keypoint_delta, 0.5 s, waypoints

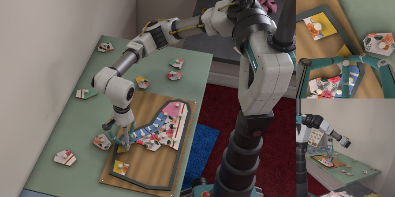R -84 1380 1046, 0 100 0, -30 0 95, 10, tips 0 -10 199, 10 6 199, -10 6 200. Base. Camera 1420, 0 73 68, 100 -1 0

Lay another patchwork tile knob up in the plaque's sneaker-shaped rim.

R498510502496499508502499490t500502499i496498498m504497498
